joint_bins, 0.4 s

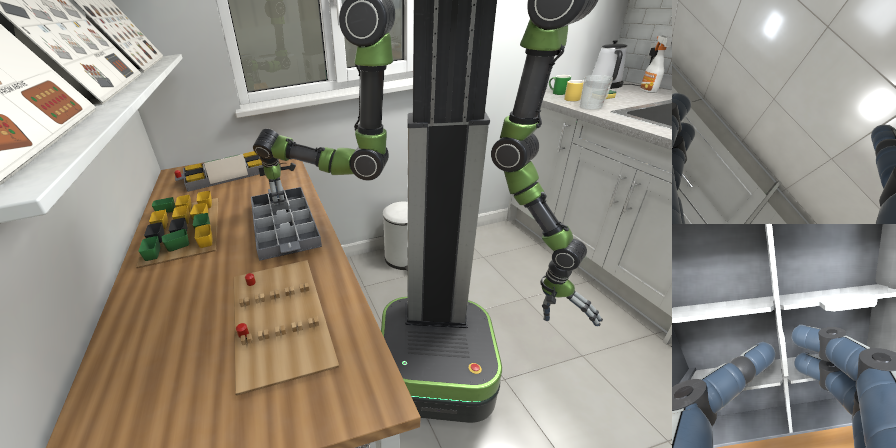R joints 99 -3 107 -28 -84 -125, -20 -593 914, 10 4 -99, 91 40 11, 13, tips 0 -15 145, 12 14 146, -12 15 147. L joints 54 -14 56 0 -52 1, 195 382 596, 29 41 -87, -50 -71 -50, 126, tips 0 75 145, 12 -74 147, -12 -74 147. Torso joints 736. Base. Camera 1130 -119 1539, -83 -19 -53, -17 98 -10

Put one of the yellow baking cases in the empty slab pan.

128 134 152 128 101 114 26 128 128 129 128 128 128 128 128 128 128 128 128 128 128 128 255 128 128 128 128 128 128 128 128 128 128 128 128 128
